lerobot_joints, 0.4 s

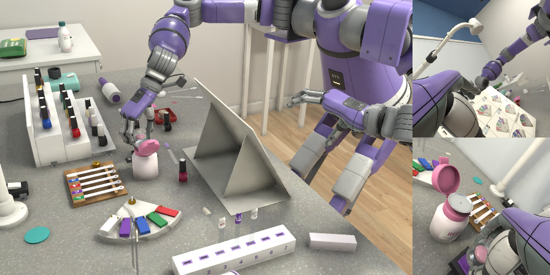R joints 123 49 -109 95 59 -46 54, 618 -206 65, -1 0 -100, 99 13 -1, 35, tips 15 22 124, 24 72 125, 7 72 125, -10 41 61. L joints 31 51 15 118 127 -74 -51, 385 191 209, 5 -68 -73, -22 70 -68, 96, tips 15 12 123, 21 -106 124, 4 -106 125, -13 -107 122. Torso joints 349. Base. Camera 1066 690 613, -53 -70 -48, -80 60 1
{"right_j1.pos": 123.4, "right_j2.pos": 49.2, "right_j3.pos": -108.7, "right_j4.pos": 94.9, "right_j5.pos": 58.9, "right_j6.pos": -46.2, "right_j7.pos": 54.4, "right_grip.pos": 37, "right_thumb_x.pos": 14.9, "right_thumb_y.pos": 21.8, "right_thumb_z.pos": 124.2, "right_index_x.pos": 24.2, "right_index_y.pos": 71.7, "right_index_z.pos": 125.4, "right_middle_x.pos": 6.5, "right_middle_y.pos": 72.5, "right_middle_z.pos": 125.0, "right_ring_x.pos": -10.2, "right_ring_y.pos": 40.7, "right_ring_z.pos": 61.4, "left_j1.pos": 31.0, "left_j2.pos": 50.8, "left_j3.pos": 15.4, "left_j4.pos": 117.5, "left_j5.pos": 127.3, "left_j6.pos": -74.1, "left_j7.pos": -51.1, "left_grip.pos": 100, "left_thumb_x.pos": 15.1, "left_thumb_y.pos": 12.0, "left_thumb_z.pos": 123.1, "left_index_x.pos": 21.1, "left_index_y.pos": -105.7, "left_index_z.pos": 124.2, "left_middle_x.pos": 4.0, "left_middle_y.pos": -106.2, "left_middle_z.pos": 125.3, "left_ring_x.pos": -12.5, "left_ring_y.pos": -106.9, "left_ring_z.pos": 121.6, "t1.pos": 348.6, "forward.pos": 0.0, "left.pos": 0.0, "turn_left.pos": 0.0}

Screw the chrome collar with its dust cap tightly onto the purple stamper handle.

{"right_j1.pos": 121.4, "right_j2.pos": 39.1, "right_j3.pos": -105.6, "right_j4.pos": 93.4, "right_j5.pos": 50.4, "right_j6.pos": -76.9, "right_j7.pos": 99.2, "right_grip.pos": 21, "right_thumb_x.pos": 16.4, "right_thumb_y.pos": 37.9, "right_thumb_z.pos": 120.3, "right_index_x.pos": 23.0, "right_index_y.pos": 63.2, "right_index_z.pos": 123.4, "right_middle_x.pos": 5.5, "right_middle_y.pos": 64.8, "right_middle_z.pos": 122.9, "right_ring_x.pos": -10.2, "right_ring_y.pos": 41.8, "right_ring_z.pos": 57.1, "left_j1.pos": 31.2, "left_j2.pos": 50.9, "left_j3.pos": 15.4, "left_j4.pos": 117.7, "left_j5.pos": 127.4, "left_j6.pos": -74.0, "left_j7.pos": -50.8, "left_grip.pos": 100, "left_thumb_x.pos": 15.1, "left_thumb_y.pos": 12.0, "left_thumb_z.pos": 123.1, "left_index_x.pos": 21.1, "left_index_y.pos": -105.7, "left_index_z.pos": 124.2, "left_middle_x.pos": 4.0, "left_middle_y.pos": -106.2, "left_middle_z.pos": 125.3, "left_ring_x.pos": -12.5, "left_ring_y.pos": -106.9, "left_ring_z.pos": 121.6, "t1.pos": 346.8, "forward.pos": 0.1, "left.pos": 0.1, "turn_left.pos": 0.0}
